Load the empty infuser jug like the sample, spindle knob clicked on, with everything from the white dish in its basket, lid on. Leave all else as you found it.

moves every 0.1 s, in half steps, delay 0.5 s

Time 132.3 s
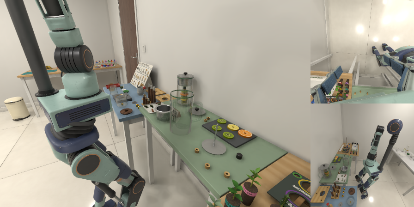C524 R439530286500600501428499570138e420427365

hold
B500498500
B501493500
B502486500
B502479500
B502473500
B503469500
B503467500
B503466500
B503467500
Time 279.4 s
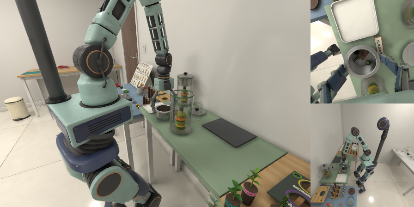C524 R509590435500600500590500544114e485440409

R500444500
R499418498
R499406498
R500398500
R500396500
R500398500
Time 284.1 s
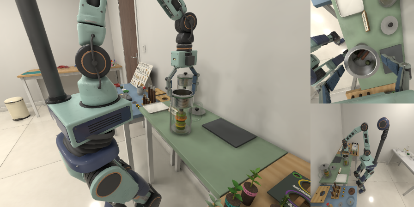C524 R529553402500600500590500544127e465425383

R556518582500476500460
R558522583502478499461
R557522585502478499500
R557524581502478499500
R556534579502476499500
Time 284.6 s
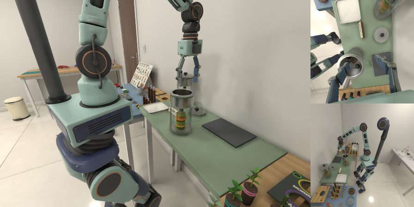C524 R540545419500600500582500557079e472428388

R551546573502476499500
R542566559501474497500
R531584543501474497500
R516594523502476499500
R507600510502476499500
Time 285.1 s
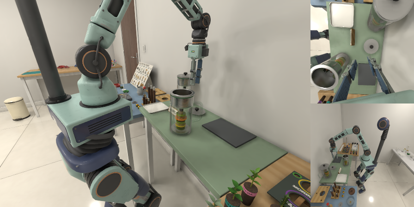C524 R555552440499600499568501573040e490439400

R503594501503478496500
R500582500501482497500
R499560498502488499500
R500536500502492499500
R499516498
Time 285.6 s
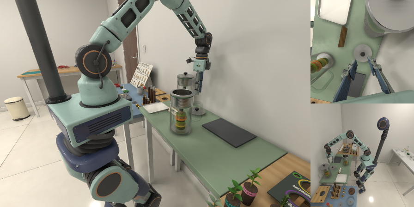C524 R562574450499600499550501587040e503454410

R500506500
hold
hold
hold
R501514497
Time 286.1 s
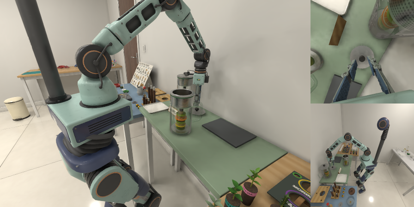C524 R562588450500600500540500592040e508461412

R504530495
R504538495
R504532498e515520499
R502524499
R500516500
R500510500
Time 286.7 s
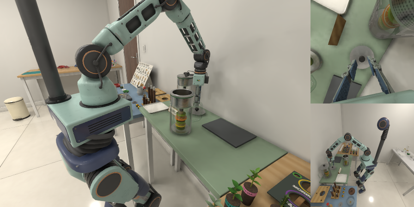C524 R562590450500600500540500592040e509462412

hold
hold
R500500500500500500477
hold
hold
